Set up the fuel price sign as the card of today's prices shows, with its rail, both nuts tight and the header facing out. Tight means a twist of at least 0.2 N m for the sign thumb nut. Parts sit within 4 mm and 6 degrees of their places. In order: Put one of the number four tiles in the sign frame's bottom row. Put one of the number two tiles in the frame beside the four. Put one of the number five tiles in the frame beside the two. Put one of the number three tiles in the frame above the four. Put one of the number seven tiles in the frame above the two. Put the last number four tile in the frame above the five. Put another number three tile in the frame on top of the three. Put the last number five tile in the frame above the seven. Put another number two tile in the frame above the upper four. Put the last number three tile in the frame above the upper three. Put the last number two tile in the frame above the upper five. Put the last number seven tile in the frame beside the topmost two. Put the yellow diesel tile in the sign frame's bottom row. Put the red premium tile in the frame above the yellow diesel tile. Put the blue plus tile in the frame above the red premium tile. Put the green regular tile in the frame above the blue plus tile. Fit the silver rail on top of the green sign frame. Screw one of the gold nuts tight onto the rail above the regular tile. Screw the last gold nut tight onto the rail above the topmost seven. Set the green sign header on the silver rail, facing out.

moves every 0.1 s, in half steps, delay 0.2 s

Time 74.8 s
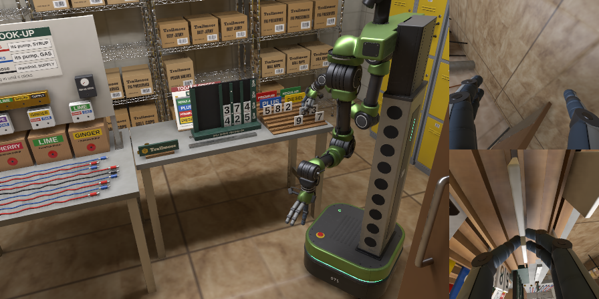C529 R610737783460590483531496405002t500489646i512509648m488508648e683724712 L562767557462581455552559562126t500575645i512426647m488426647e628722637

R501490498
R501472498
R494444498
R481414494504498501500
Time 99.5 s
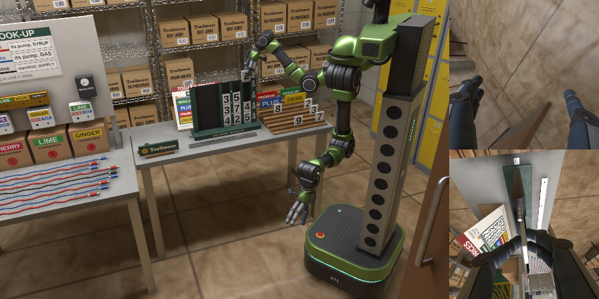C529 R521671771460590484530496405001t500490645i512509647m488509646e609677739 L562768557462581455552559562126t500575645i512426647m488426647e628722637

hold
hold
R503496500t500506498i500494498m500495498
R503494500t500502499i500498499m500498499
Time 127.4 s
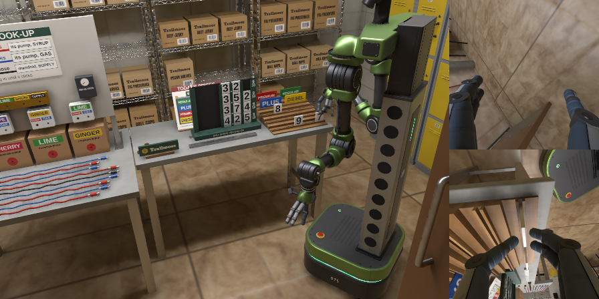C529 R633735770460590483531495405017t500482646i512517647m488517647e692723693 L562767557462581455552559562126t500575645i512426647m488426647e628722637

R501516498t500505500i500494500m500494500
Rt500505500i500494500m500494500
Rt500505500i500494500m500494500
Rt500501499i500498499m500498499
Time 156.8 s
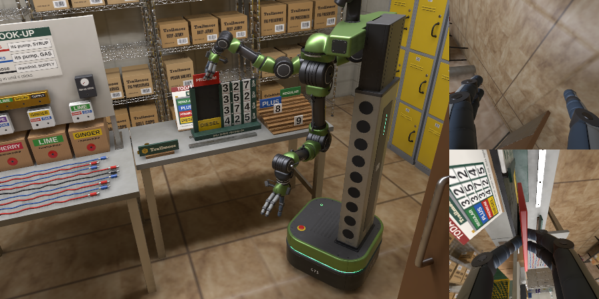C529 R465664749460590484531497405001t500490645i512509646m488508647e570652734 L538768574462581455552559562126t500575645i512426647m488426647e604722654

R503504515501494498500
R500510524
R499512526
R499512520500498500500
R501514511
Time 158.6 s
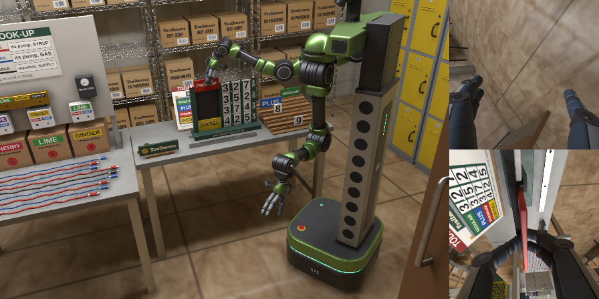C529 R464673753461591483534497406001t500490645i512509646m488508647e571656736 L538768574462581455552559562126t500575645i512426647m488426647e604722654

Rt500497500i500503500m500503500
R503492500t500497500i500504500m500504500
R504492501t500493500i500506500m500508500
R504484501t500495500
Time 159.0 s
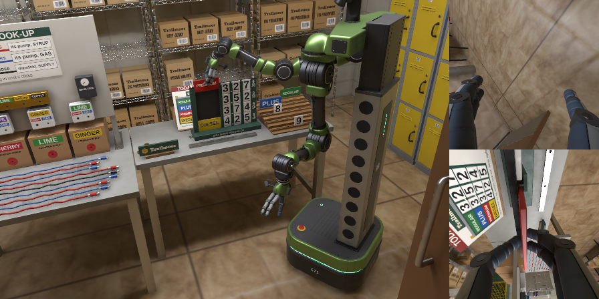C529 R464673753461591483533497406006t500487646i512511647m488510647e571656736 L538768574462581455552559562126t500575645i512426647m488426647e604722654

R504468501m500504499
R515458516498500499500
R536454541497500497500
R561470573497500495500
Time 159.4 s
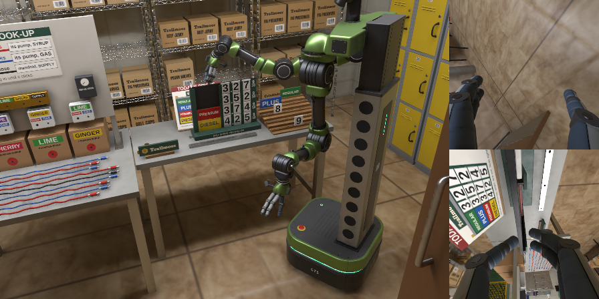C529 R464670754461591483534497406017t500482646i512516647m488517647e571655736 L538768574462581455552559562126t500575645i512426647m488426647e604722654

R586496600497500495500
R602522609495500493500
R613540608
R619550597495498496500
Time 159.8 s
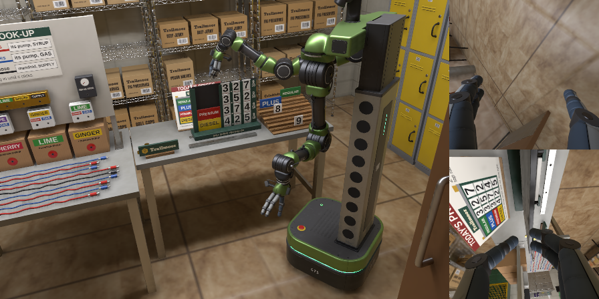C529 R473666765463591482533495406017t500482646i512517647m488517646e572656742 L538768574462581455552559562126t500575645i512426647m488426647e604722654

R624558588496498499500
R629564580
R632568574497498503500
R634572565499498504500
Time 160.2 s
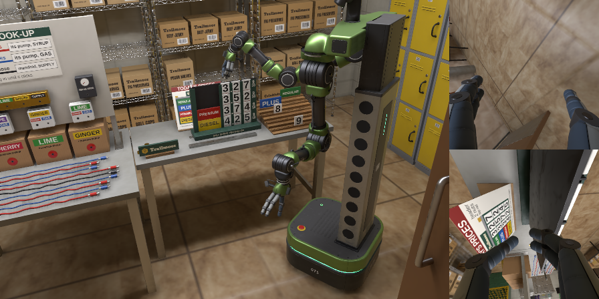C529 R492674781464591480534492406017t500482646i512517647m488517646e581672752 L538768574462581455552559562126t500575645i512426647m488426647e604722654

R635574558
R636576554502500504500
R637576549
R638576548502502504500
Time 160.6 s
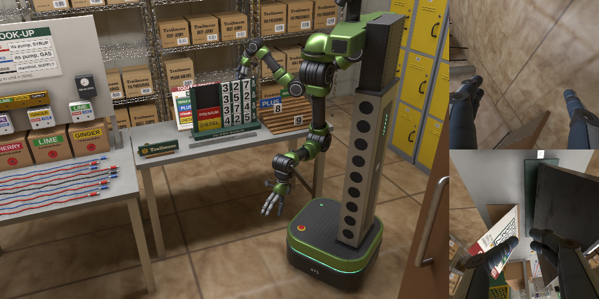C529 R513686792462590479535493406017t500482646i512517647m488517646e595690758 L538768574462581455552559562126t500575645i512426647m488426647e604722654

R638576545
R641576542502504501500
R639576538
R633578532501504498500
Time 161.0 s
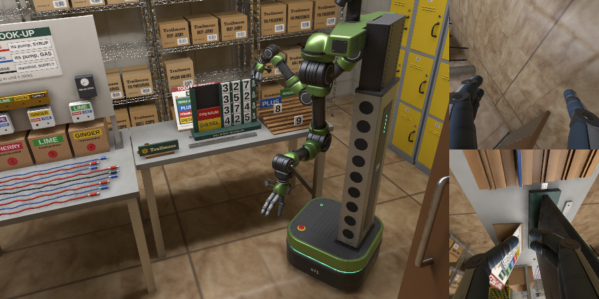C529 R534698801460590480534494406017t500482646i512517647m488517646e613704758 L538767574462581455552559562126t500575645i512426647m488426647e604722654

R623580526501504498500
R598576518
R567568510
R537550506
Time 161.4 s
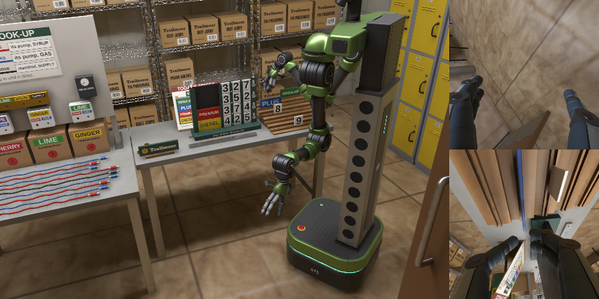C529 R555711806460590482532495405017t500482646i512517647m488517646e630714755 L538767574462581455552559562126t500575645i512426647m488426647e604722654

hold
hold
hold
hold
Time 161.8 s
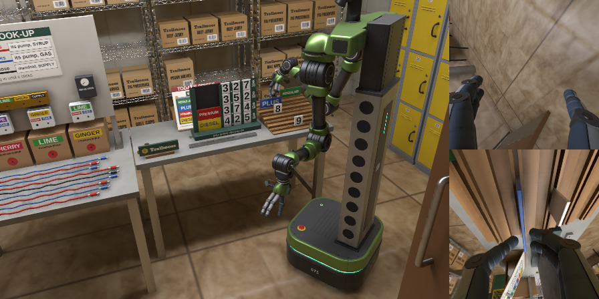C529 R562719808460590482531495405017t500482646i512517647m488517646e638718750 L538767574462581455552559562126t500575645i512426647m488426647e604722654

hold
hold
R501500498502500501500
R500500497
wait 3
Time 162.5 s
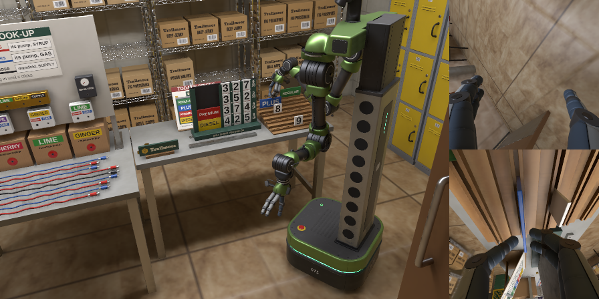C529 R562720808460590483531496405017t500482646i512517647m488517646e638718750 L538767574462581455552559562126t500575645i512426647m488426647e604722654

R501514498
R501530498
R501546498
R501550498t500505500i500495500m500496500
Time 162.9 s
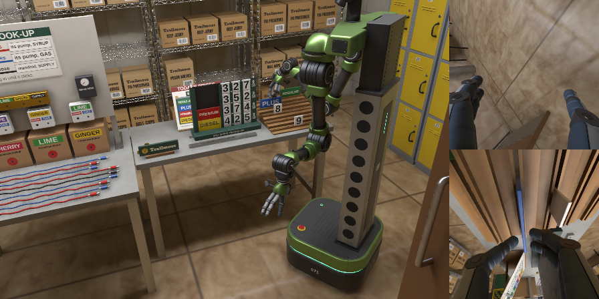C529 R561720808460590483531496405017t500482646i512517647m488517646e638718749 L538767574462581455552559562126t500575645i512426647m488426647e604722654

R501542498i500494500
R501530498t500505500m500495500
Rt500506500i500494500m500495500
Rt500505500i500494500m500495500
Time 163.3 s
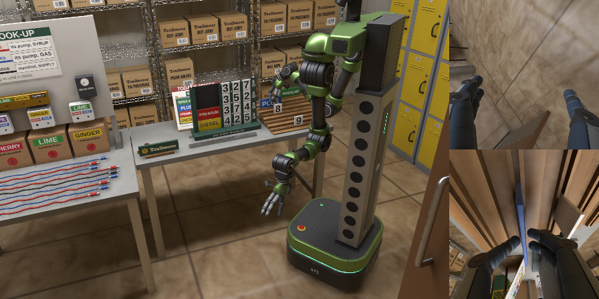C529 R561728807460590483531496405010t500486646i512513647m488514646e641720746 L538767574462581455552559562126t500575645i512426647m488426647e604722654

Rt500506500i500494500m500495500
Rt500500499i500499499m500495500
Rt500504498i500496498m500498499
Rt500508496i500494497m500496498
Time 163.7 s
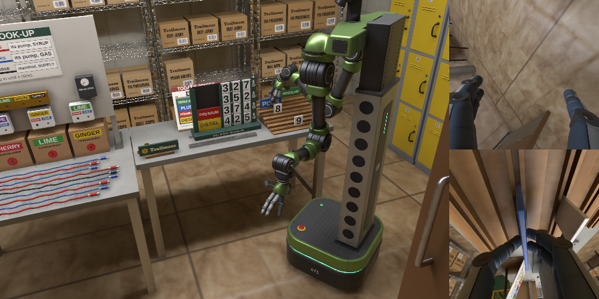C529 R561729807460590483531496405003t500490647i512509648m488510647e642720746 L538767574462581455552559562126t500575645i512426647m488426647e604722654

R501490498t500511495i500492497m500495497
R501472498t500510496
R498442499
R491408498
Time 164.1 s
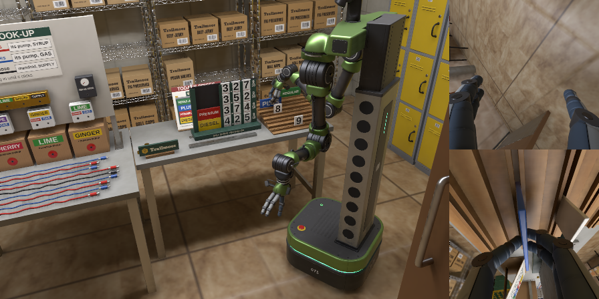C529 R561729807460590483531496405001t500490645i512509647m488509647e642720746 L538767574462581455552559562126t500575645i512426647m488426647e604722654

R471386494m500494497
R441374486499498502500
R413376478497496503500
R393384471497494503500
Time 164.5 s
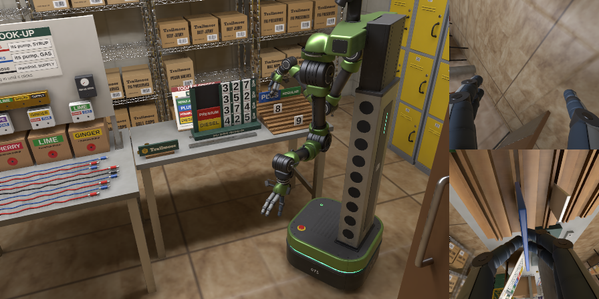C529 R559715807459590483531496405001t500491645i512509647m488509646e637718750 L538767574462581455552559562126t500575645i512426647m488426647e604722654

R382392465497494503500
R378398458497494503500
R377398453
R378400445
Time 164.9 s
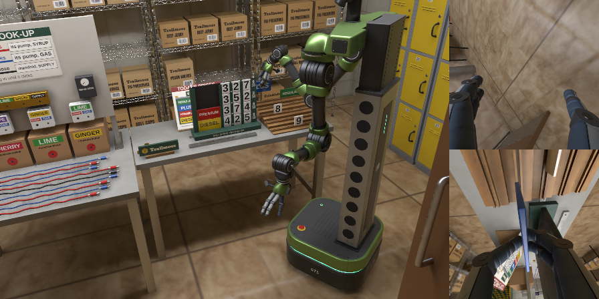C529 R542697802459589480534495406001t500491645i512509647m488510646e621709758 L538767574462581455552559562126t500575645i512426647m488426647e604722654

R382400441
R383400437
R387400432
R391400425503500500500
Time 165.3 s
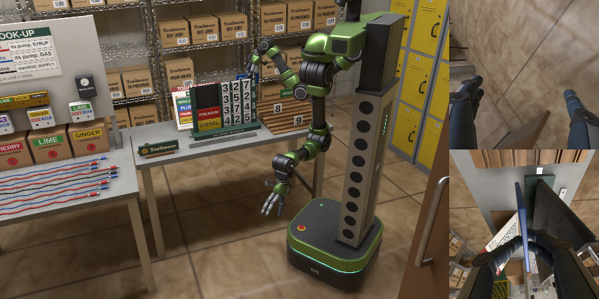C529 R522681793459589479535495407001t500491645i512509647m488510646e603696760 L538767574462581455552559562126t500575645i512426647m488426647e604722654

R393402419503502500500
R394406412
R395418404503504500500
R394432396503506500500
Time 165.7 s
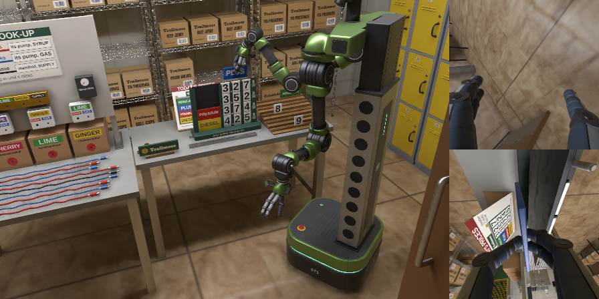C529 R504665781459589480535495406001t500491645i512509647m488510646e588681756 L538768574462581455552559562126t500575645i512426647m488426647e604722654

R393456392
R391482388503506500500
R393512395
R397536409
